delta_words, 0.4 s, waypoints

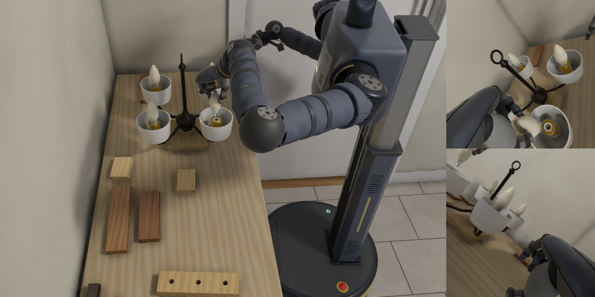R 32 932 1418, -48 85 -23, -77 -53 -36, 32, tips 15 14 124, 15 79 126, 6 44 74, -10 40 66, -21 39 60. L -23 793 1051, 1 100 0, 80 -1 -60, 15, tips 15 -25 124, 15 -64 125, 6 -45 63, -10 -43 56, -22 -42 51. Base. Camera 1894, 0 69 72, 100 0 0

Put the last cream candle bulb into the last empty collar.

R up 1 near 1t500500500i500500500m500500500r500500500l500500500 L right 4 down 9 away 13 cw 3 close 15t501485497i502514496m500500500r500501500l500500500 B500500500
